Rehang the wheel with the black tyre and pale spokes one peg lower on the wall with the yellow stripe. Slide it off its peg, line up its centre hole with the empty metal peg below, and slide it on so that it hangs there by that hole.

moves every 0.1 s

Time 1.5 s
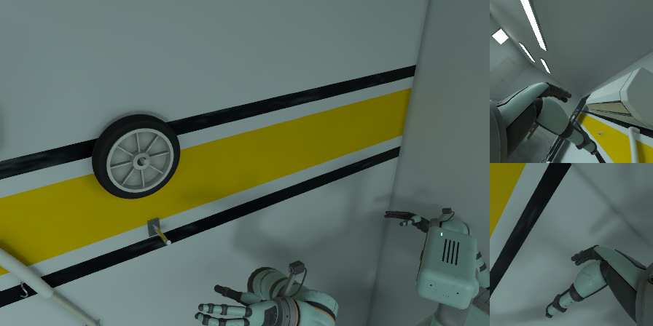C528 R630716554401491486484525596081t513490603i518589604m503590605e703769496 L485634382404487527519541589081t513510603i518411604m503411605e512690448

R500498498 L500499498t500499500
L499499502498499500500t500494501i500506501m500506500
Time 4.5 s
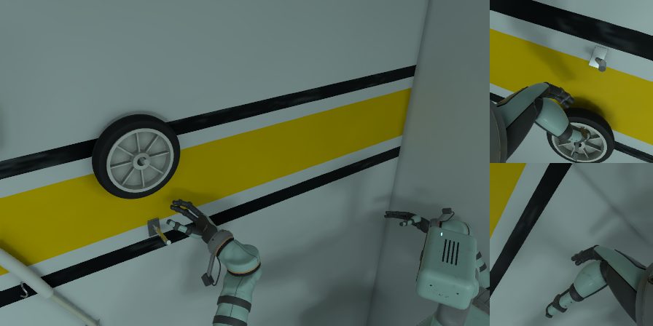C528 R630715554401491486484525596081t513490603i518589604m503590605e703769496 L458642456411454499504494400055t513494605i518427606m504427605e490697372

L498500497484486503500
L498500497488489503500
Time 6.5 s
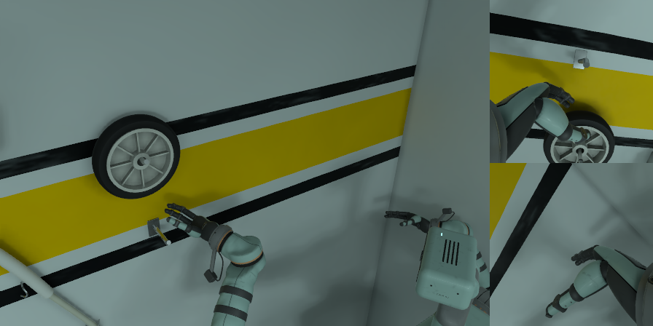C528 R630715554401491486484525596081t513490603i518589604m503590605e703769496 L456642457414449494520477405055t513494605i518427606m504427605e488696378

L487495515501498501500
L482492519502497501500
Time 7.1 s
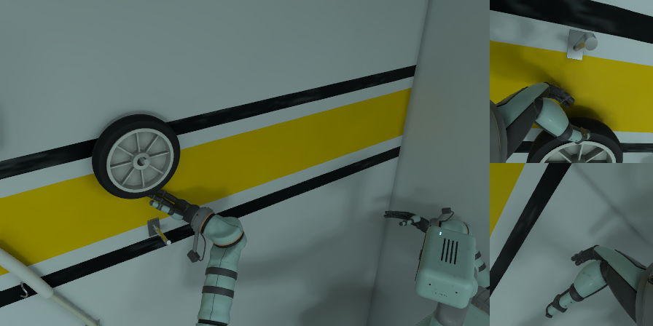C528 R630716554401491486484525595081t513490603i518589604m503590605e703769496 L444637466416448487527480406055t513494605i518427606m504427605e486698393

L491488494501499501500
L492489492501498501500
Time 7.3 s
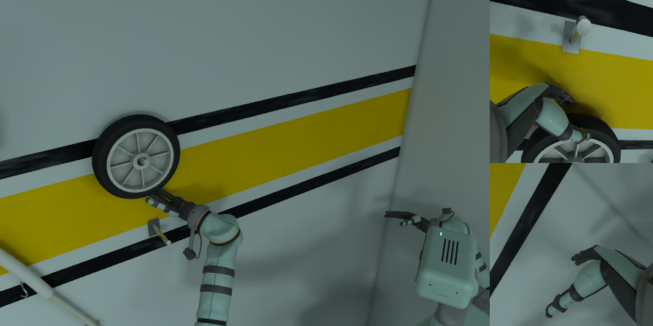C528 R630715554401491486484525596081t513490603i518589604m503590605e704769495 L442634465416447485528481406055t513494605i518427606m504427605e486697394

L492490493501498501500
L493491494501498501500
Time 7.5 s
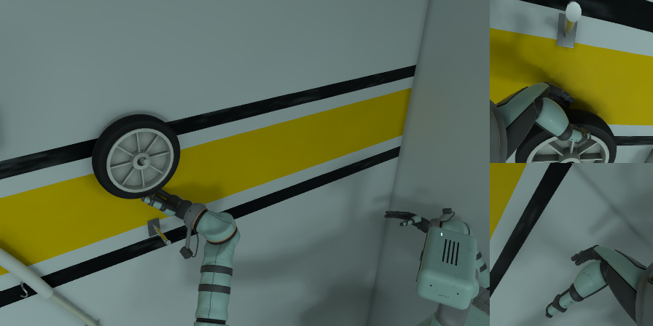C528 R630715554401491486484525596081t513490603i518589604m503590605e704769495 L440633463417447484530482406055t513494605i518427606m504427605e486696395

R500499500 L494490494502497501500
L494490493502497501500
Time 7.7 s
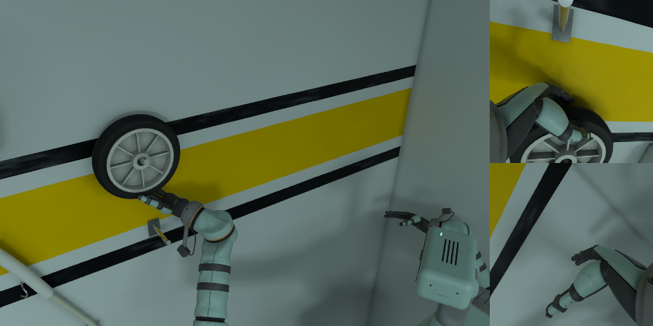C528 R630716554401491486484525595081t513490603i518589604m503590605e703769496 L438631462418446481532484407055t513494605i518427606m504427605e486696396

L495491492502497501500
L496492492502497502500
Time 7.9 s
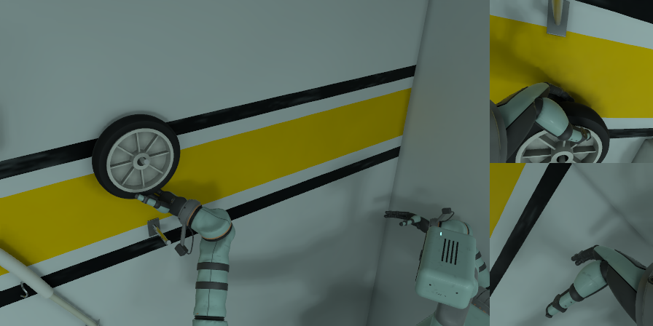C528 R630716554401491486484525595081t513490603i518589604m503590605e703769496 L437629461419446478535485407055t513494605i518427606m504427605e486695396

L499495495501498501500
L500497497
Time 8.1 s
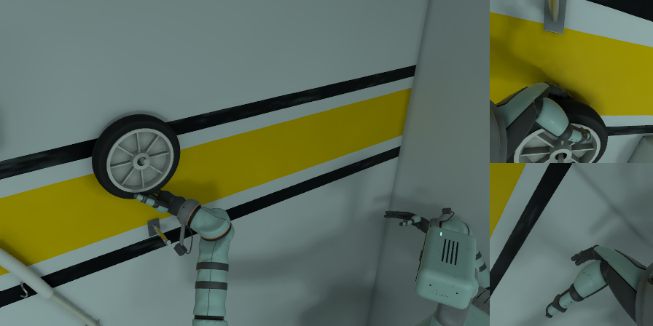C528 R630715554401491486484525596081t513490603i518589604m503590605e704769495 L437629461419446477536485408056t513494605i518426606m504427605e486695396

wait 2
Lt500498500i500499500
Lt500496500
hold
Lt500496500
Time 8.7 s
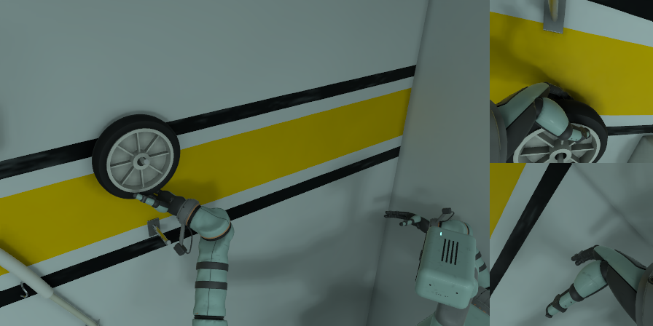C528 R630715554401491486484525595081t513490603i518589604m503590605e704769495 L437629460419446477536485408053t513491605i518425606m504426605e486695396

Lt500496500
Lt500496500
Lt500496500i500499500
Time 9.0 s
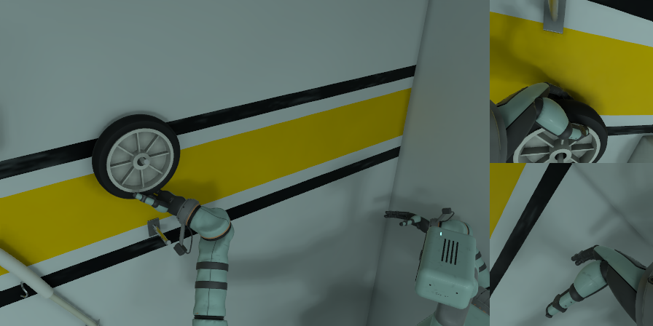C528 R630715554401491486484525595081t513490603i518589604m503590605e704769495 L437629460419446477536485408050t513489605i518425606m504426605e486695396

Lt500496500
hold
Lt500497500
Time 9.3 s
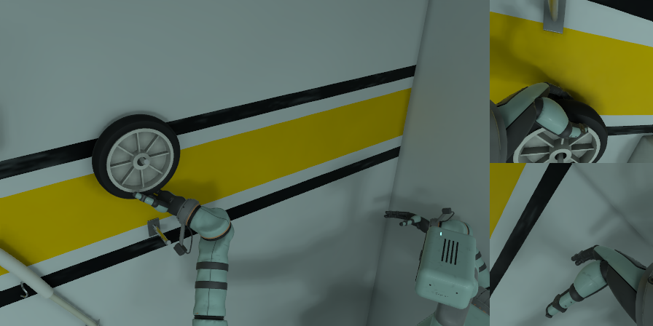C528 R630715554401491486484525595081t513490603i518589604m503590605e704769495 L437629460419446477536485408047t513485605i518424606m504426605e486695396

Lt500497500
Lt500497500
Lt499497500
Lt500495499i500504500m500503500
Lt501479494i499515500m500509499
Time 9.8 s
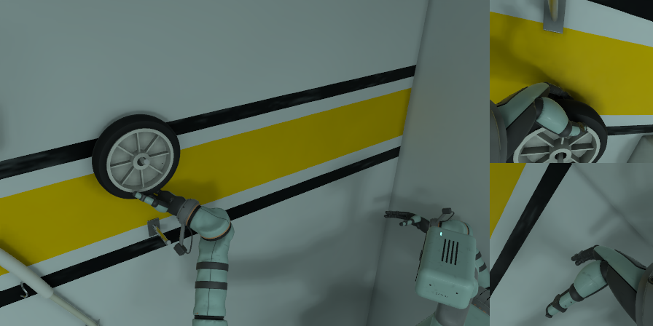C528 R630715554401491486484525595081t513490603i518589604m503590605e704769495 L437629460419446477536485408045t513483605i518425606m504426605e486695396

Lt504464485i499526496m500515497
Lt504461481i499527495m500515497
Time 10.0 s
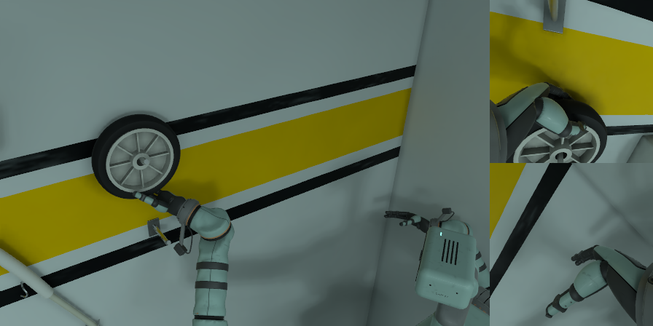C528 R630715554401491486484525595081t513490603i518589604m503590605e704769495 L437629460419446477536486408038t513481604i517430605m504430605e486695396

L501497497500499500500t505459480i500527494m500516497
L501495496500497500500t504462482i500524495m500515497
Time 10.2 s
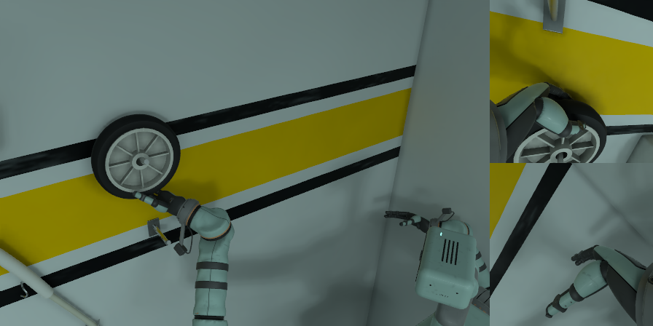C528 R630715554401491486484525595081t513490603i518589604m503590605e704769495 L437628460419446477537485408037t513480604i517431605m504431605e487695397

L502493496499496499500t503468487i500519497m500512498
L502492495499496499500t503466485i499520496m500513497
